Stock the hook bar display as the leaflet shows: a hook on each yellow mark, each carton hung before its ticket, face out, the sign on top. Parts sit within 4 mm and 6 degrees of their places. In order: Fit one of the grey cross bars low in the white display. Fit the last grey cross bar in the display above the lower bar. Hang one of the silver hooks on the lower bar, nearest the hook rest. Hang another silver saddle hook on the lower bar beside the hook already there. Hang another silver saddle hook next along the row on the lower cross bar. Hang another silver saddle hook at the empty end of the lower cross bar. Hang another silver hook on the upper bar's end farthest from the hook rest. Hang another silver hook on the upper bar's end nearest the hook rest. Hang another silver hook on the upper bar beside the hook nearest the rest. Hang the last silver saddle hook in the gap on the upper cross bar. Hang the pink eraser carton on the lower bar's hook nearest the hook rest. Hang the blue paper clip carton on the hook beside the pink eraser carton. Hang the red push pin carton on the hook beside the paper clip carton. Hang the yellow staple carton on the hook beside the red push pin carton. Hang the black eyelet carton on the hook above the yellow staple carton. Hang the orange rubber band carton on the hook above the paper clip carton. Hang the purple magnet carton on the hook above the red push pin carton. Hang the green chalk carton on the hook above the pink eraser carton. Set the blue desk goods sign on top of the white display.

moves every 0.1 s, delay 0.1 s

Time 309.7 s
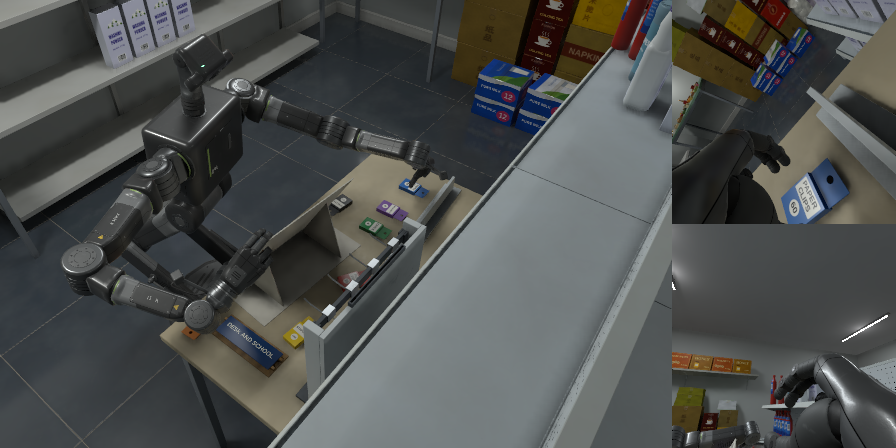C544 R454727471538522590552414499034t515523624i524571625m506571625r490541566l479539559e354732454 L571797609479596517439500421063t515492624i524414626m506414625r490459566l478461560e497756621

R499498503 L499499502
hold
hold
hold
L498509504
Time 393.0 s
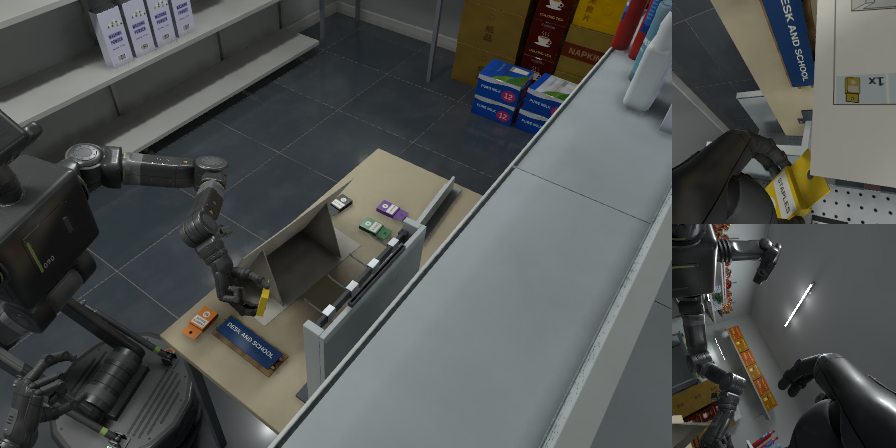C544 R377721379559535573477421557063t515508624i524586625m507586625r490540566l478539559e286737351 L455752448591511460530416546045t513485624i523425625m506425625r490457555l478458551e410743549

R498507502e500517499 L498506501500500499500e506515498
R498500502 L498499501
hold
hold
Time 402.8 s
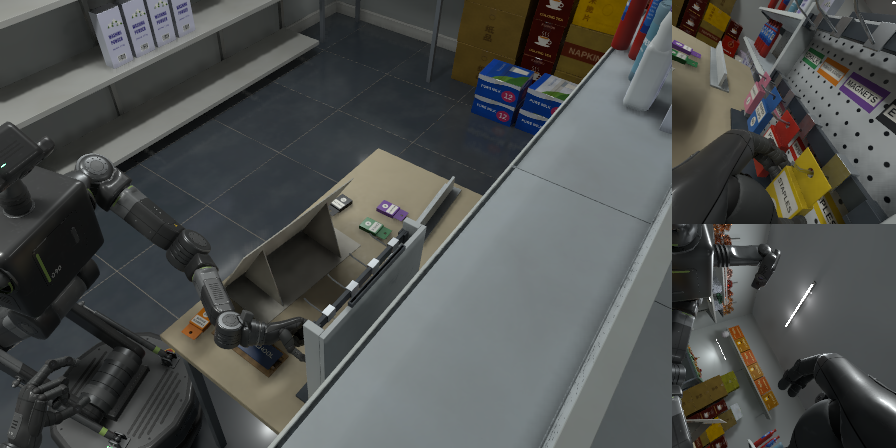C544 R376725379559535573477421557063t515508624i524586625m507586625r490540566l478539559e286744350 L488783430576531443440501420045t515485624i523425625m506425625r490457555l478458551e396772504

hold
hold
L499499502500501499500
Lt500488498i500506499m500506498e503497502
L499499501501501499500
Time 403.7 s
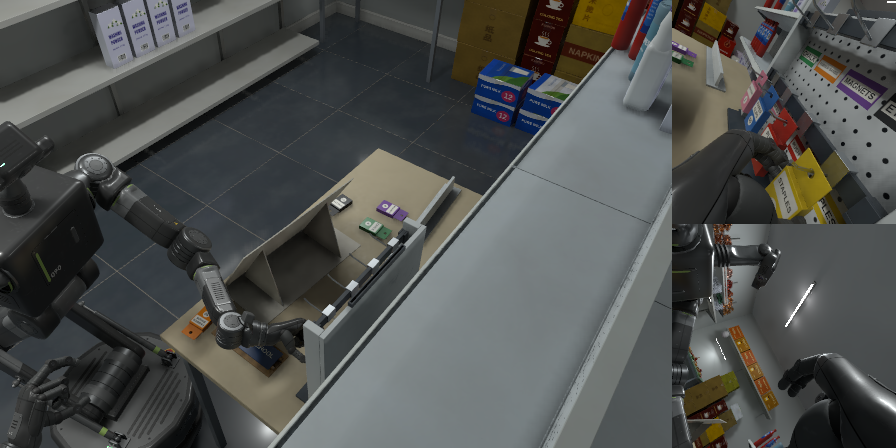C544 R376725379559535573477421557063t515508624i524586625m507586625r490540566l478539559e286744350 L488783430575532442439502421045t514485624i524425625m507425625r490457555l478458551e397770505

hold
hold
Lt500494500i500503500m500503500
Lt500501500i500501500m500501500
Li500499500m500499500
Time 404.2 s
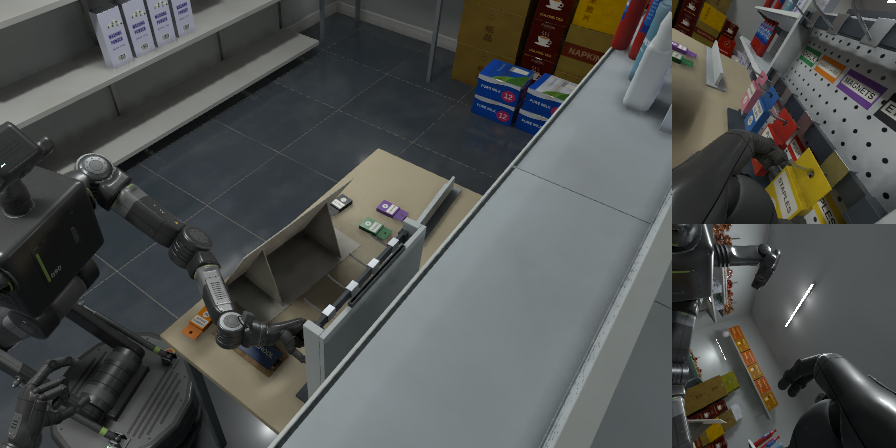C544 R376725379559535573477421557063t515508624i524586625m507586625r490540566l478539559e286744350 L488783430575532442439502421046t514485624i524425625m507425625r490457555l478458551e398770505

Lt500501500i500498500m500498500
Lt500501500i500497500m500497500
Lt500502500i500497500m500497500
Lt500507500i500492500m500492500r500502504l500501503
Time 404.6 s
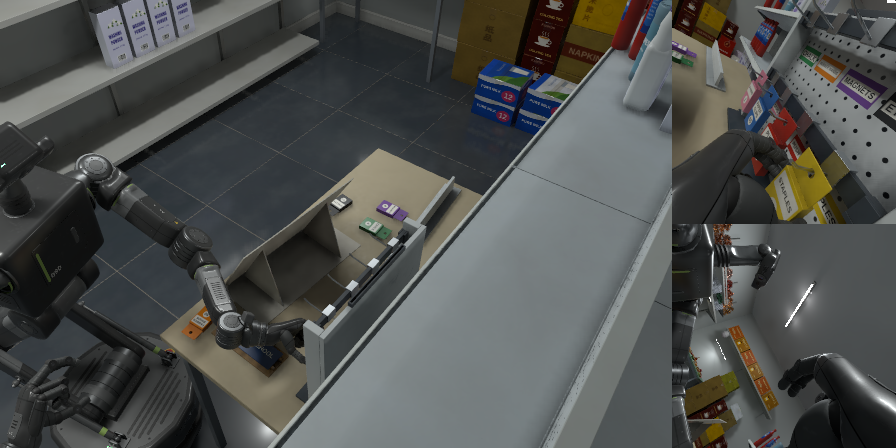C544 R376725379559535573477421557063t515508624i524586625m507586625r490540566l478539559e286744350 L488783430575532442439502421050t515487624i524422625m507422625r490457555l478458551e398770505

Lt500505500
Lr500502507l501502506
Lr500500504l500501503
Lr500500503
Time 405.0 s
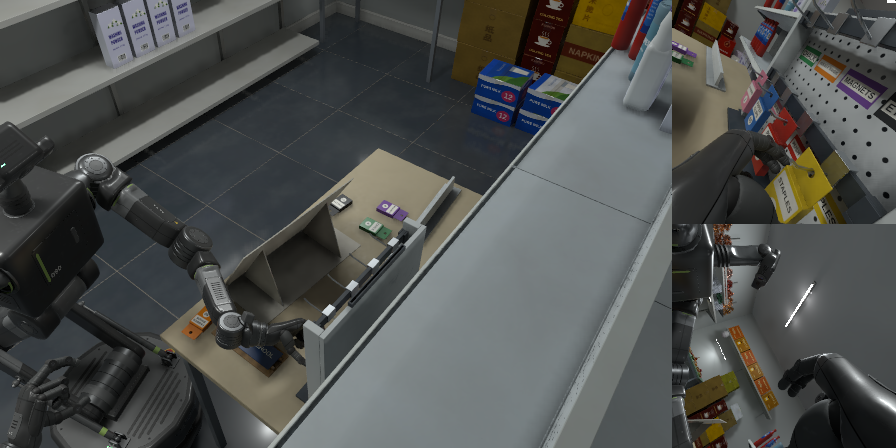C544 R376725379559535573477421557063t515508624i524586625m507586625r490540566l478539559e286744350 L488783430575532442439502421063t514493624i524415625m507415625r490459561l479460555e398770505

Lr500500502l500500502
hold
Lr500500502
Lr500500502l501500502
L498498503
L489498510r500501501
L478498517500500499500
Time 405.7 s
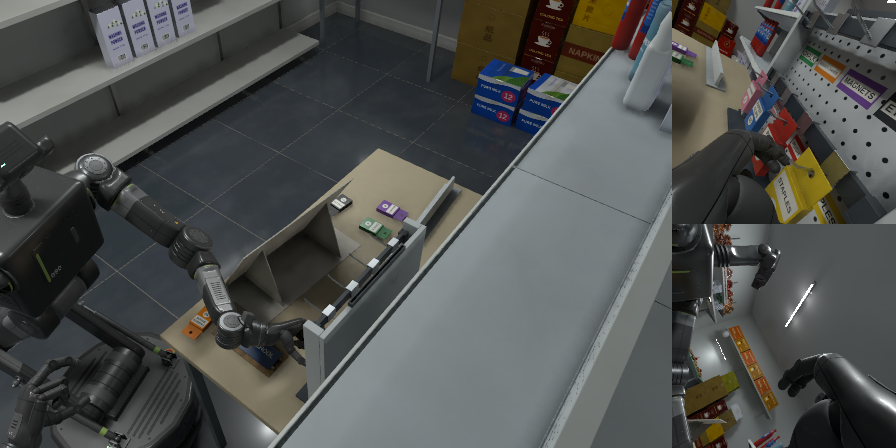C544 R376725379559535573477421557063t515508624i524586625m507586625r490540566l478539559e286744350 L488783430575532442439502421063t514493624i524415625m507415625r490459565l479461559e398770505

L467496518500501497500
L459492513501503493500e496519529
L452487507502504489500e496517527
L448484504503506486500e495515524
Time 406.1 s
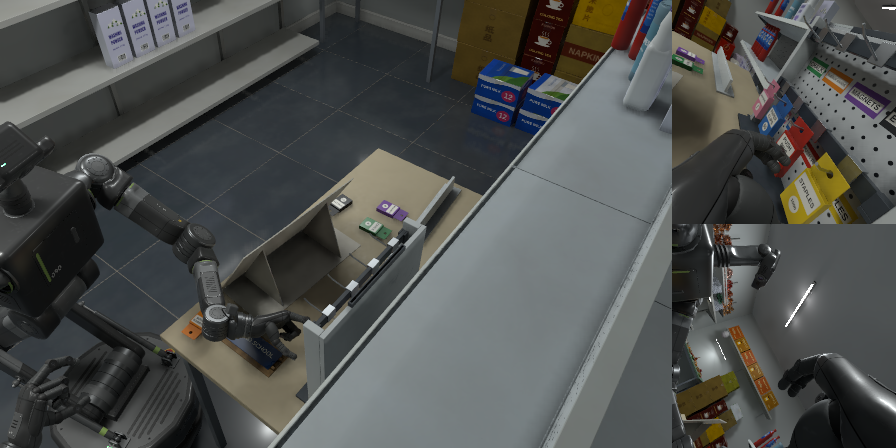C544 R376725379559535573477421557063t515508624i524586625m507586625r490540566l478539559e286744350 L476782436576529441438505422063t514493624i524415625m507415625r490460566l479461559e397778516

L446483504504507485500e494514524
L446481507504507483500e495511524
L446482511504508483500e497509527
L448483515505508482500e498506530
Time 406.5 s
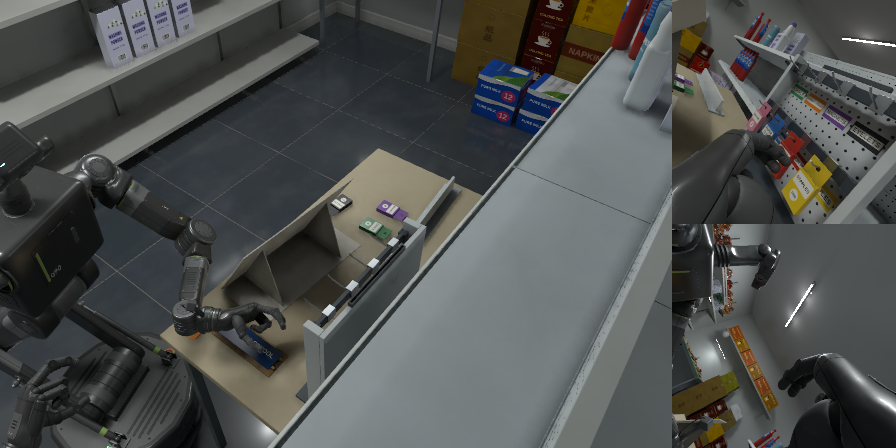C544 R376725379559535573477421557063t515508624i524586625m507586625r490540566l478539559e286744350 L456775437575517436434521428063t514493624i524415625m507415625r490460566l479461559e395783526

L452484519505509482500e499503533
L454485522505509483500e500500536
L458487527506510483500e500496541
L462487531507510483500e501491545
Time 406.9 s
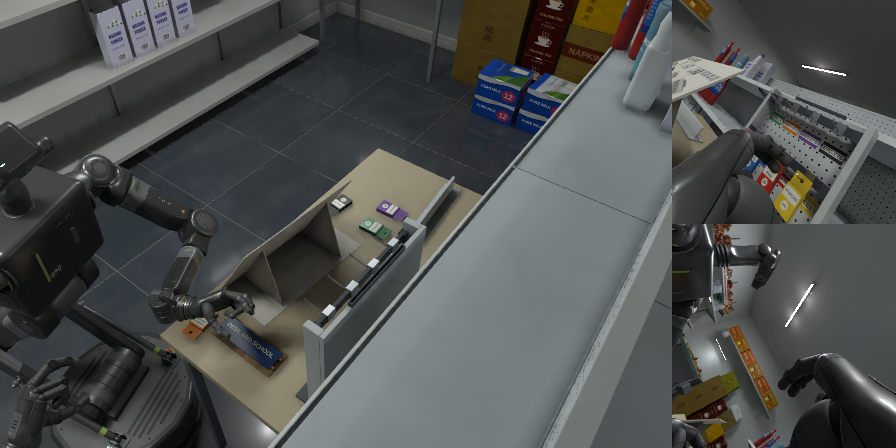C544 R376725379559535573477421557063t515508624i524586625m507586625r490540566l478539559e286744350 L436769444570505429433541438063t514493624i524415625m507415625r490460566l479461559e394785539

L468488535508510483500e500486550
L472489538508510484500e499481554
L478490542509510485500
L482491546510510485500
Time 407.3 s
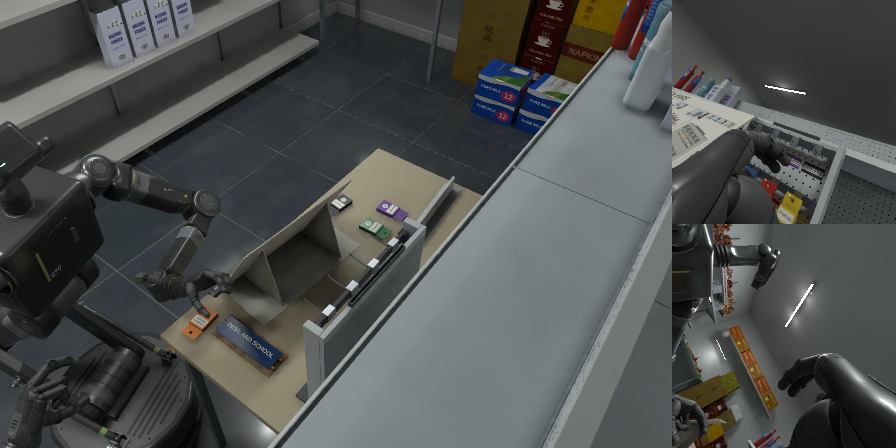C544 R376725379559535573477421557063t515508624i524586625m507586625r490540566l478539559e286744350 L423764457560499420437561452063t514493624i524415625m507415625r490460566l479461559e394780559

L488492551511510485500
L494493553511509487500
L500494555513509488500
L505494556514508489500
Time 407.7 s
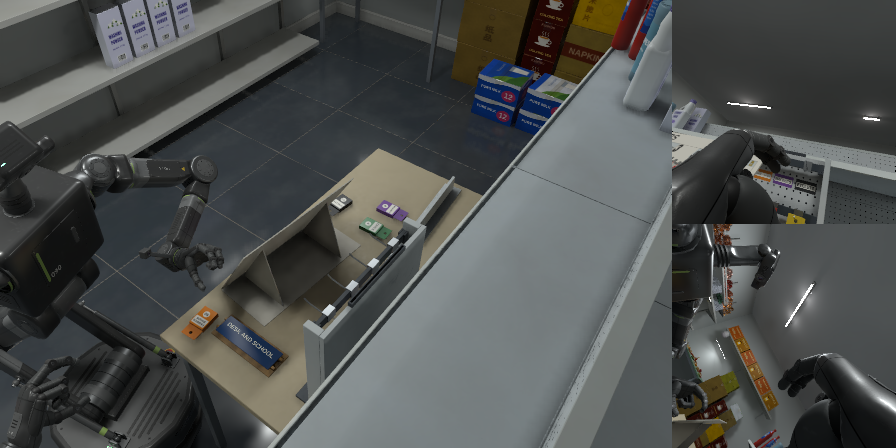C544 R376725379559535573477421557063t515508624i524586625m507586625r490540566l478539559e286744350 L417761476549501413446579470063t514493624i524415625m507415625r490460566l479461559e389765585

L511494557514507489500
L516493556515506490500
L521492553516505491500
L524491549516504492500
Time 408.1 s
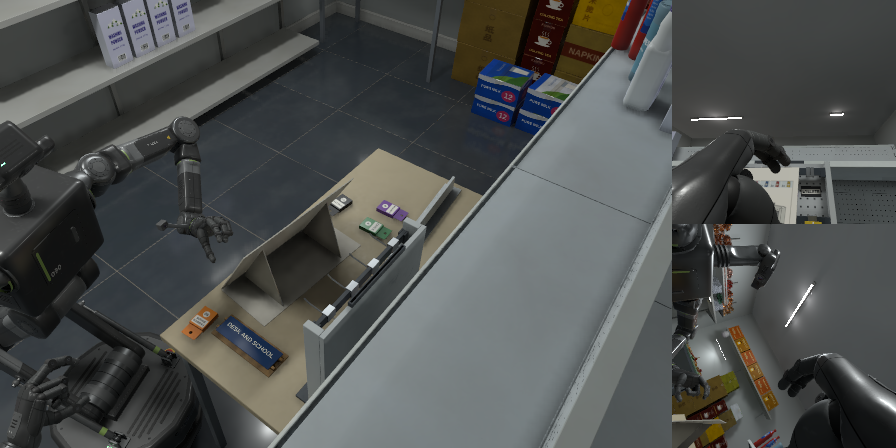C544 R376725379559535573477421557063t515508624i524586625m507586625r490540566l478539559e286744350 L420759497541512410457590492063t514493624i524415625m507415625r490460566l479461559e374744606

L524492540514503494500
L520493530511501496500
L513495517506500498500
L505498506502500499500
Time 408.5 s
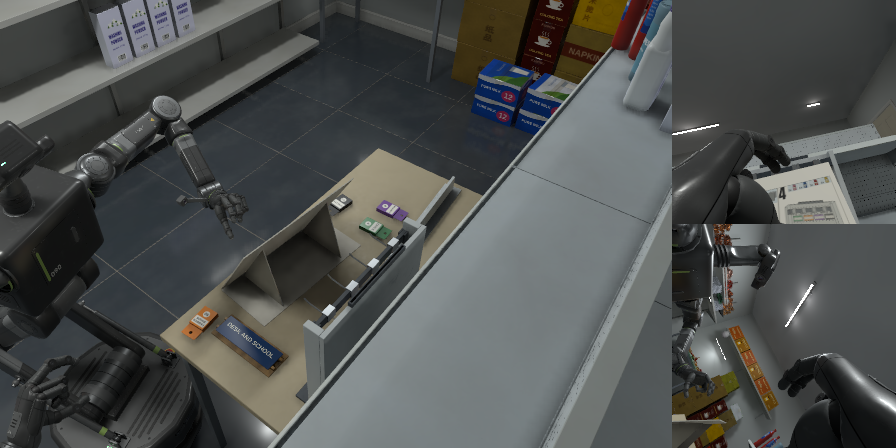C544 R376725379559535572477421557063t515508624i524586625m507586625r490540566l478539559e286744350 L429757514539526412465593512063t514493624i524415625m507415625r490460566l479461559e362733613

hold
hold
L500499500
B502504498
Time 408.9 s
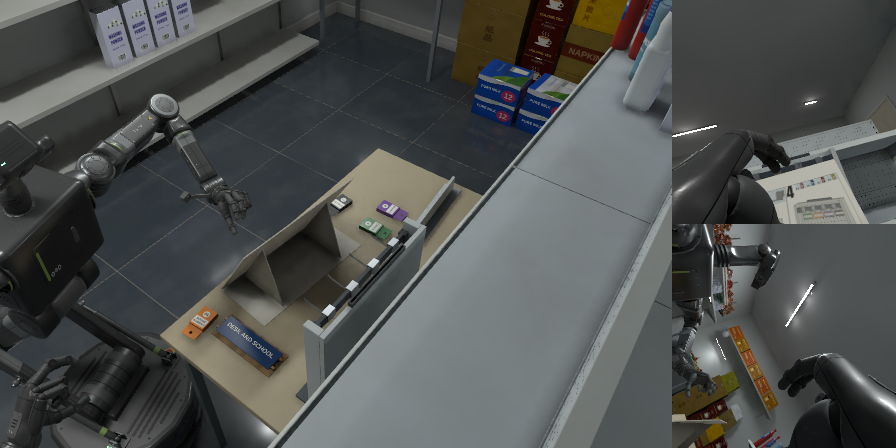C544 R376725379559535573477421557063t515508624i524586625m507586625r490540566l478539559e286744350 L431757515539527412466593513063t514493624i524415625m507415625r490460566l479461559e361732613

B509514493
B518528486
B523537481
B523537481
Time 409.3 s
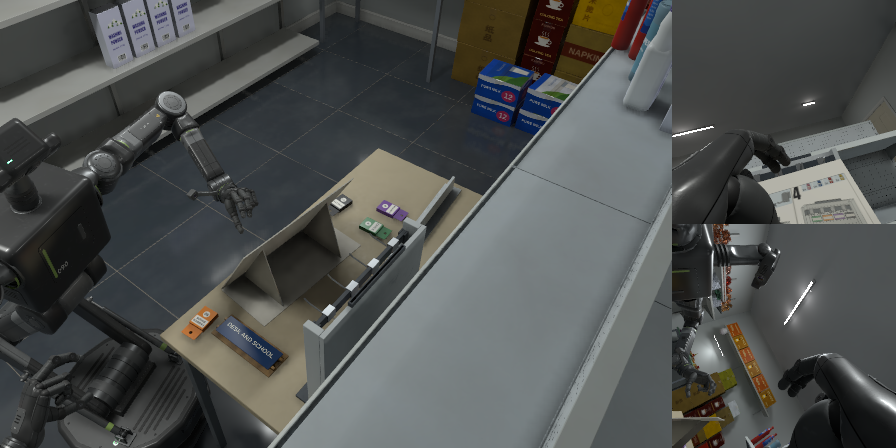C544 R379725382561535571479421558063t515508624i524586625m507586625r490540566l478539559e289744355 L438756517537527411466593514063t514493624i524415625m507415625r490460566l479461559e369732616

B519531485
B511517492
hold
hold
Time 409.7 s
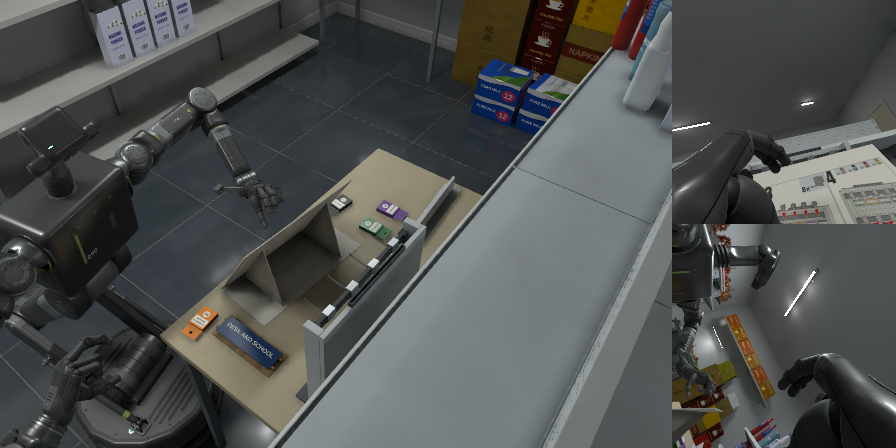C544 R388725390564536568481421559063t515508624i524586625m507586625r490540566l478539559e295744366 L452757522533527410466593515063t514493624i524415625m507415625r490460566l479461559e387732623

hold
hold
hold
hold
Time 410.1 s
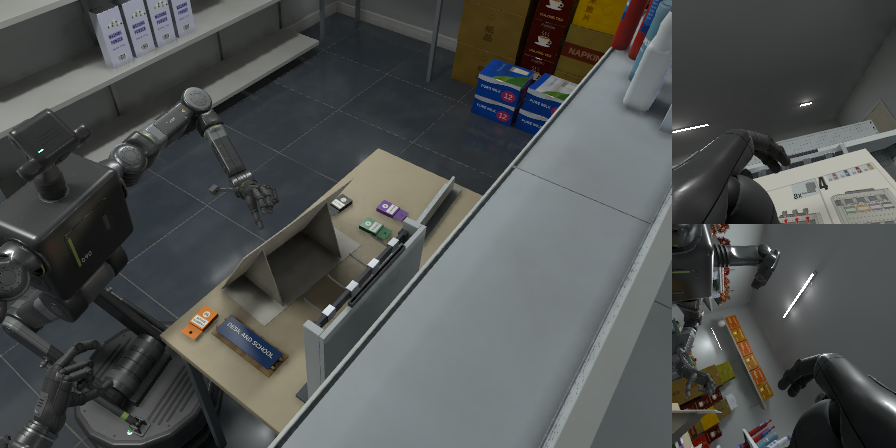C544 R385725388564535569481421558063t515508624i524586625m507586625r490540566l478539559e294744365 L449756520534527410467593516063t514493624i524415625m507415625r490460566l479461559e387732622

hold
hold
L500500501501500500500
L507508508504501500500
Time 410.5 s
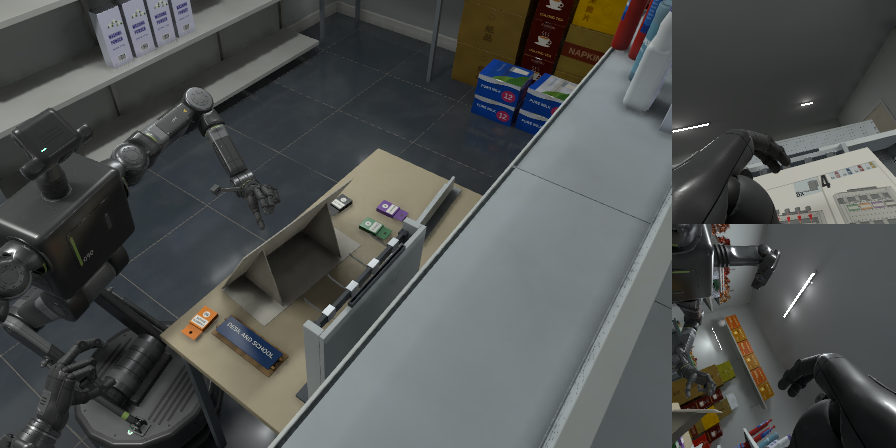C544 R386725388564535569481421558063t515508624i524586625m507586625r490540566l478539559e294744365 L449757521534527410467593516063t514493624i524415625m507415625r490460566l479461559e387732623

L515517518508502499500
L521522528512503499500
L523523536515503499500
L523522541517503500500
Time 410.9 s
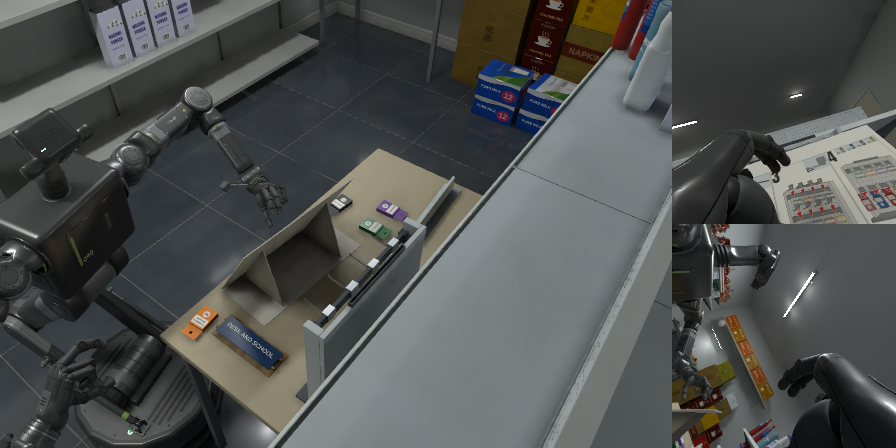C544 R386725388564535568481421558063t515508624i524586625m507586625r490540566l478539559e294744365 L455764528531537413468591528063t514493624i524415625m507415625r490460566l479461559e386732623

L522520543518503501500
L521517544518502502500
L521516545518501502500
L521515545518501502500
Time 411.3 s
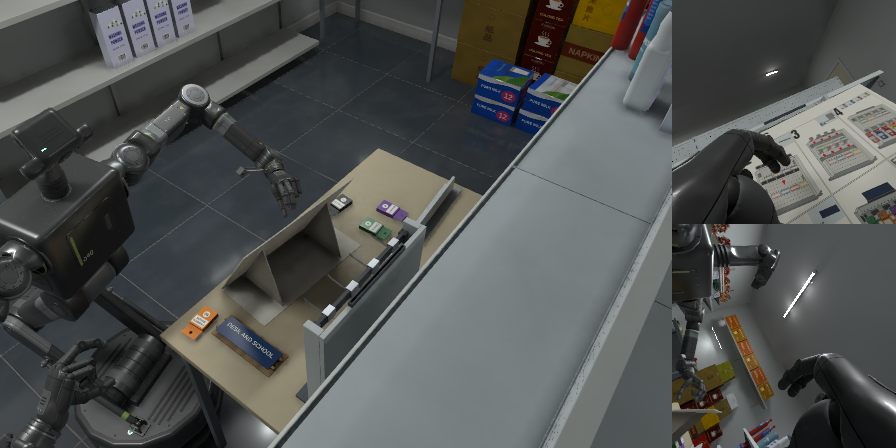C544 R386725388564535568481421558063t515508624i524586625m507586625r490540566l478539559e294744365 L464772546528558423469581550063t514493624i524415625m507415625r490460566l479461559e384730624

L522515546518500503500
L522514546519499504500
L523514545519498505500
L524513543519497505500
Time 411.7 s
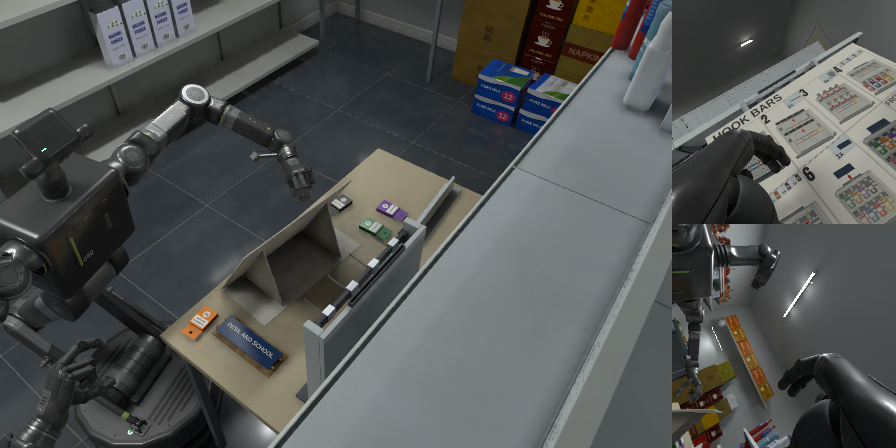C544 R386725388564535568481421558063t515508624i524586625m507586625r490540566l478539559e294744365 L473779565525576440465565568063t514493624i524415625m507415625r490460566l479461559e385730623

L524513540519496505500
L524512537519494505500
L525513534518493506500
L525513528517492506500
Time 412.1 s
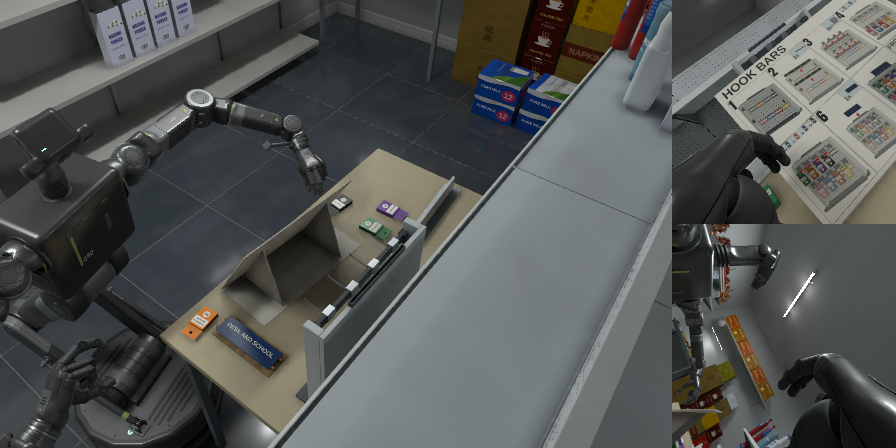C544 R386725388564535568481421558063t515508624i524586625m507586625r490540566l478539559e294744365 L482785582522590463457543579063t514493624i524415625m507415625r490460566l479461559e390733621

L526513523517491505500
L525512517517490505500
L525513512517489505500
L525513506516488505500
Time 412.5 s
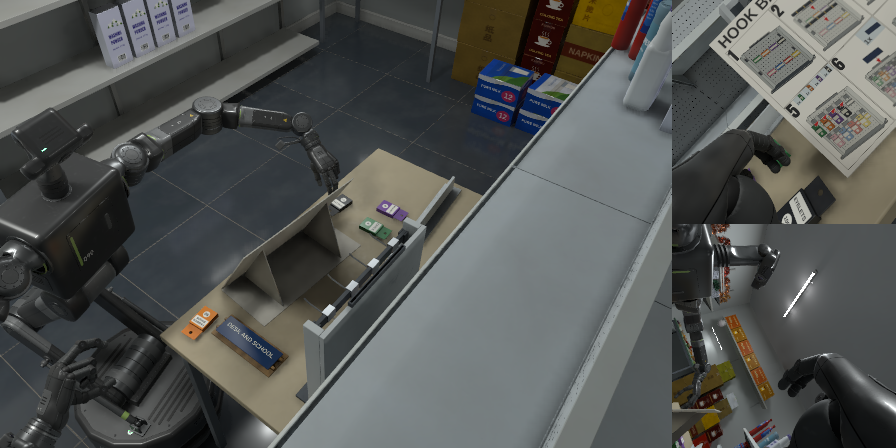C544 R386725388564535568481421558063t515508624i524586625m507586625r490540566l478539559e294744365 L492791592517598486444521580063t514493624i524415625m507415625r490460566l479461559e397737617

L525513501515488504500e521502485
L522510496513489503500
L517507494510491502500
L509504496506495501500
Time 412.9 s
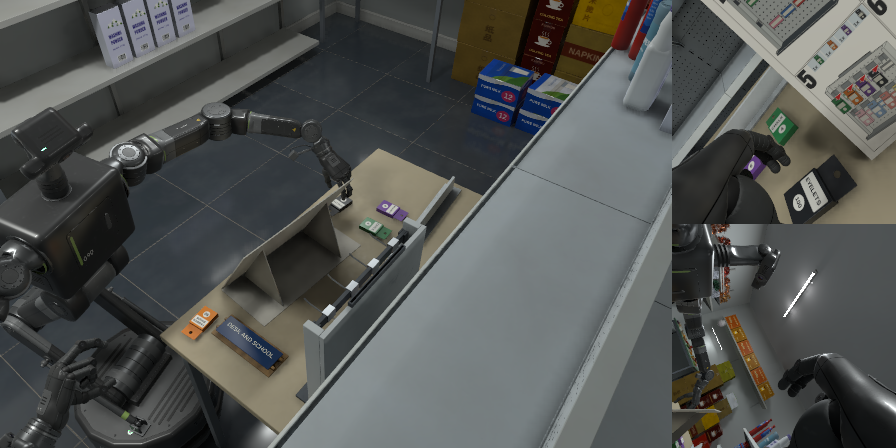C544 R386725388564535568481421558063t515508624i524586625m507586625r490540566l478539559e294744365 L502796592512599507431503573063t514493624i524415625m507415625r490460566l479461559e405738611

L503501499
hold
hold
hold
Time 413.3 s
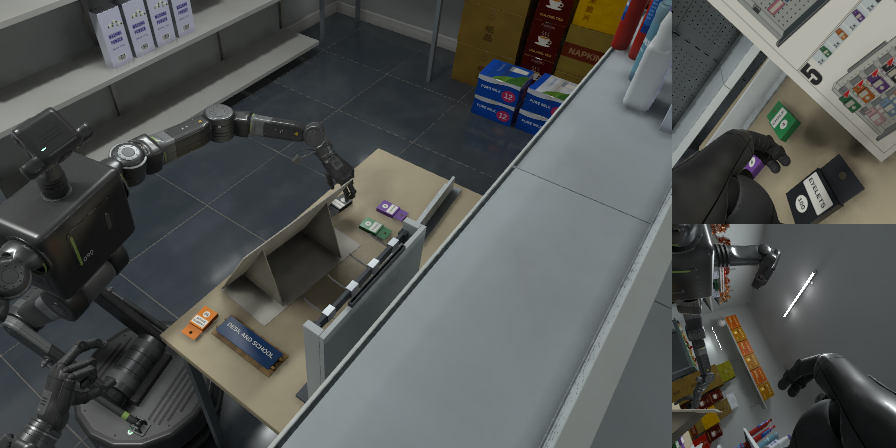C544 R386725388564535568481421558063t515508624i524586625m507586625r490540566l478539559e294744365 L503797592511599511429500571063t514493624i524415625m507415625r490460566l479461559e407739609

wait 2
L499499499
hold
L500499499
hold
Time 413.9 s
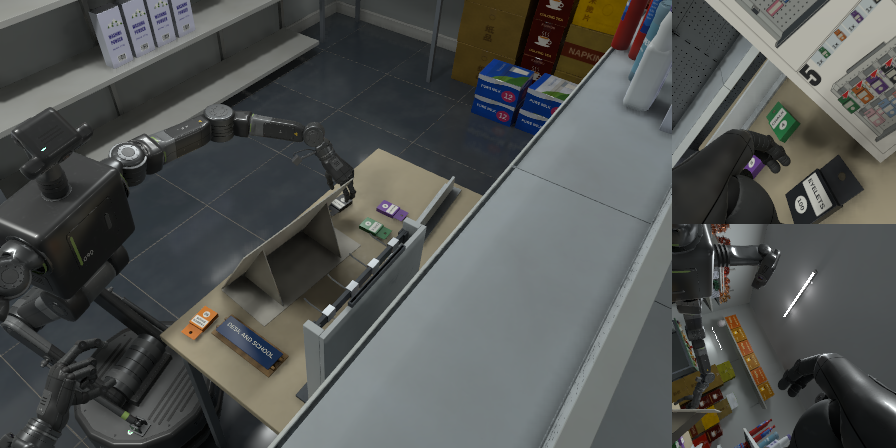C544 R386725388564535568481421558063t515508624i524586625m507586625r490540566l478539559e294744365 L503797592511599511429500571063t514493624i524415625m507415625r490460566l479461559e407739609

hold
L500509501
L501519501
L501524501500499501500
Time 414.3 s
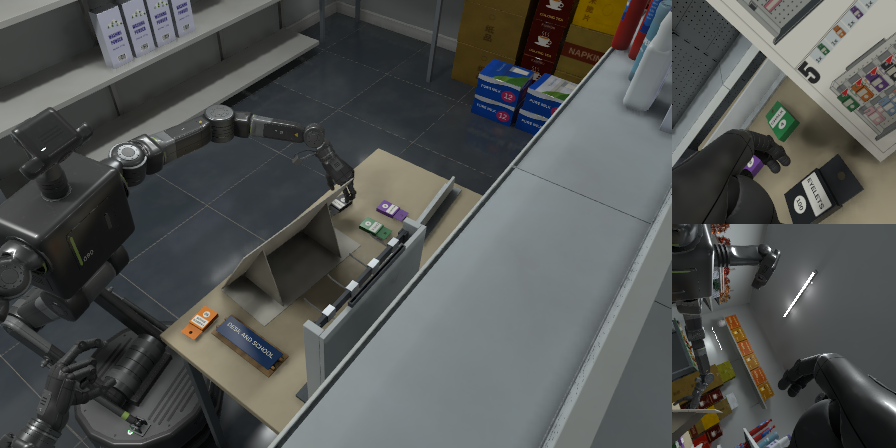C544 R386725388564535568481421558063t515508624i524586625m507586625r490540566l478539559e294744365 L503799592511599511429500571063t514493624i524415625m507415625r490460566l479461559e407739609

L501521501
L500517501
L499515500
L499508500
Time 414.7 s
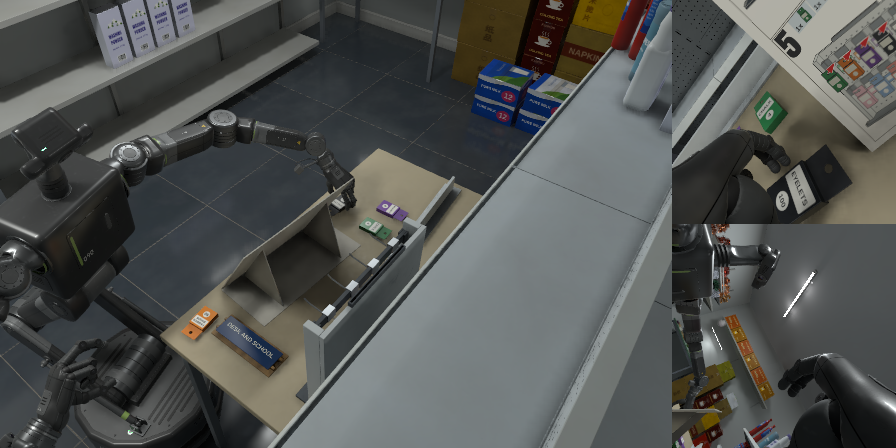C544 R386725388564535568481421558063t515508624i524586625m507586625r490540566l478539559e294744365 L504808592510599511429500570063t514493624i524415625m507415625r490460566l479461559e409742607

L499503500
Li500499500
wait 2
Lt501495500i500505500m500505500
hold
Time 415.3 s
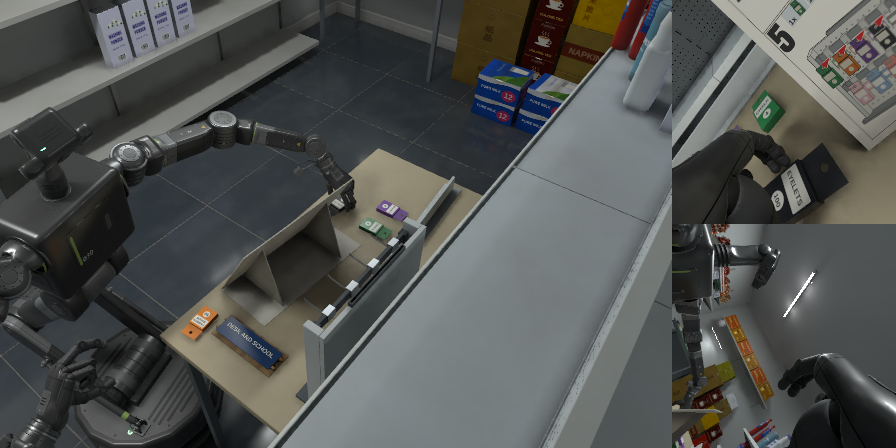C544 R386725388564535568481421558063t515508624i524586625m507586625r490540566l478539559e294744365 L504809592511599510429500570063t514493624i524415625m507415625r490460566l479461559e409743607

Lt500495500i500506500m500505500
L499500501t500495500m500505500
Li500505500m500505500
Lt500496500i500505500m500505500
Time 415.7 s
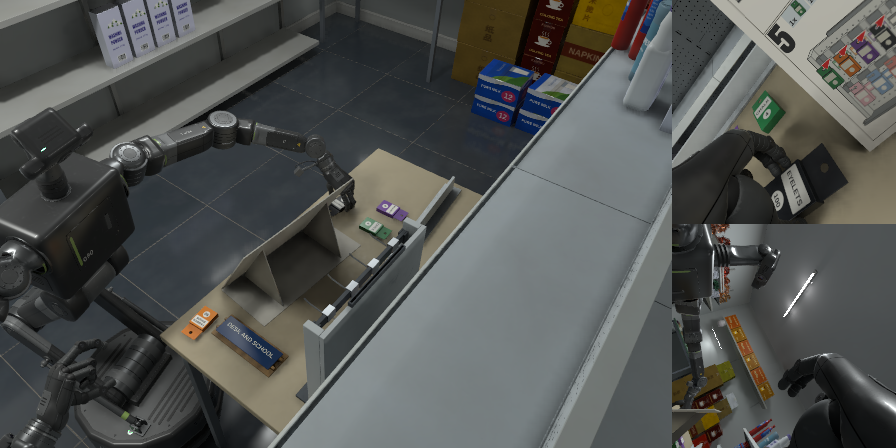C544 R386725388564535568481421558063t515508624i524586625m507586625r490540566l478539559e294744365 L504809592511599510429500570051t515486624i524418625m507422625r490460566l479461559e409743607

Lt500501500i500505500m500501500
Li500505500
Li500505500
Li500505500
Li500505500
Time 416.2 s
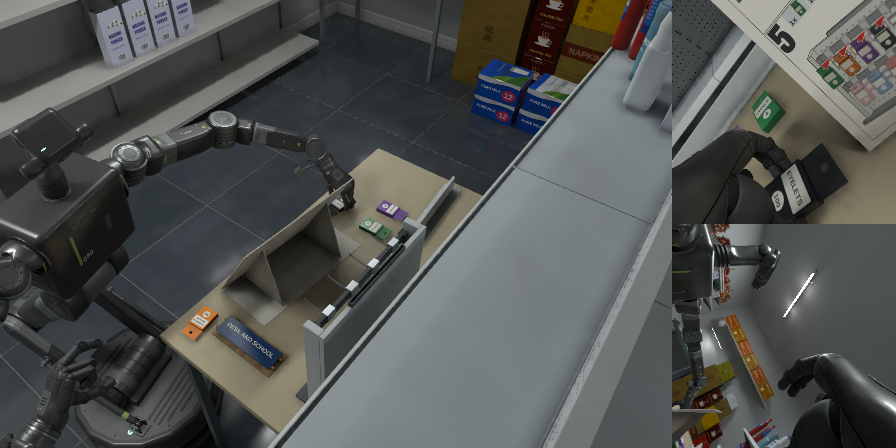C544 R386725388564535568481421558063t515508624i524586625m507586625r490540566l478539559e294744365 L504809592511599510429500570049t515487624i524423625m507423626r490460566l479461559e409743607

Li500505500
Lt500499500i500501500m500501500
Lt500494500i500502500m500503500
Lt501489499i500503499m499505499r500500497l500500498
Lt501487498i499505499m499506498
Li499506499r500500497l501500497
